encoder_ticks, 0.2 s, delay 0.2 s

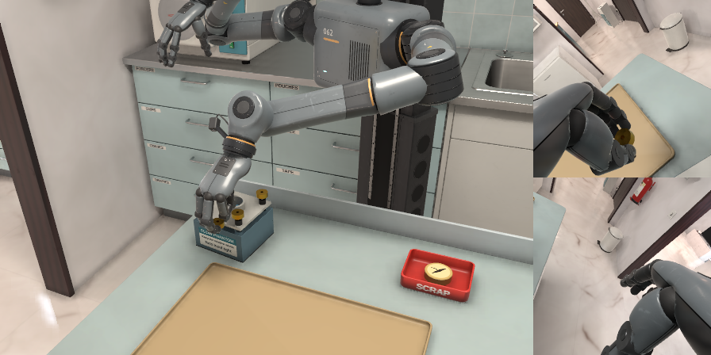R joints 39 71 -5 139 71 -104 58, 477 -224 1187, 1 0 -100, 100 0 1, 96, tips 17 -13 122, 29 106 123, 6 107 125, -18 107 121. L joints 80 62 -87 97 56 -64 83, 695 211 995, 0 -1 -100, -94 -33 0, 19, tips 17 -30 123, 25 -65 124, 6 -65 124, -13 -42 57. Torso joints 666. Base. Camera 1141 962 1570, -53 -70 -49, -78 62 -3
2489,2856,1990,3627,2857,868,2709,96,17,-13,122,29,106,123,6,107,125,-18,107,121,2961,2754,1064,3148,2681,1315,2997,19,17,-30,123,25,-65,124,6,-65,124,-13,-42,57,666,0,0,2048

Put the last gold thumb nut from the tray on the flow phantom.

2493,2856,1990,3626,2860,866,2710,96,17,-13,122,29,106,124,6,107,125,-18,107,121,3018,2624,1072,3228,2733,977,3410,3,18,-42,120,25,-60,123,6,-59,122,-13,-42,56,665,0,0,2048
